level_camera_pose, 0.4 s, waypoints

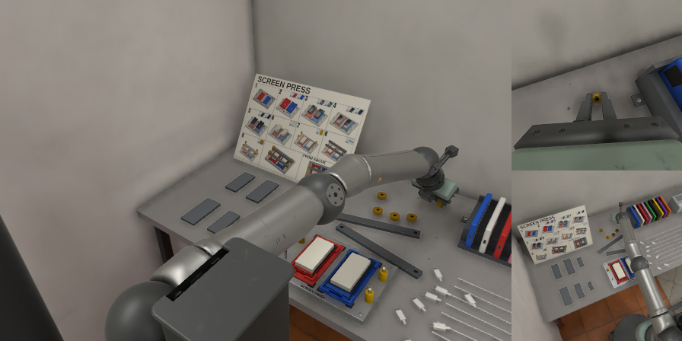R 483 731 930, 48 80 36, 60 0 -80, 16. Camera 757, -3 55 84, 100 5 0
R621683483548580536560500420016

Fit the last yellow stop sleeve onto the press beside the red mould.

R620678482548580536561500420013
